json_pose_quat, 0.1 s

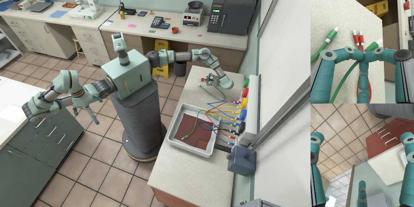R 218 -343 441, 0 0 -100, 57 82 0, 142, tips 0 -82 147, 71 41 147, -71 41 147. L 293 607 81, -80 23 -55, -53 16 84, 3, tips 0 12 130, 8 -1 134, -8 -1 134. Base. Camera 852 -349 1132, -51 33 -79, 63 77 -8
{"right": {"position": [0.218, -0.343, 0.441], "rotation": [0.000, 0.300, 0.954, 0.001], "gripper": 0.142, "thumb": [0.000, -0.082, 0.147], "index": [0.071, 0.041, 0.147], "middle": [-0.071, 0.041, 0.147]}, "left": {"position": [0.293, 0.607, 0.081], "rotation": [0.288, 0.528, -0.704, -0.377], "gripper": 0.003, "thumb": [0.000, 0.012, 0.130], "index": [0.008, -0.001, 0.134], "middle": [-0.008, -0.001, 0.134]}, "base": [0.000, 0.000, 0.000]}

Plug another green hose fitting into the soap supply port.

{"right": {"position": [0.218, -0.344, 0.441], "rotation": [0.001, 0.300, 0.954, 0.001]}, "left": {"position": [0.314, 0.592, 0.129], "rotation": [0.211, 0.460, -0.787, -0.353], "gripper": 0.000, "thumb": [0.000, 0.011, 0.130], "index": [-0.001, 0.000, 0.128], "middle": [0.000, 0.000, 0.129]}}
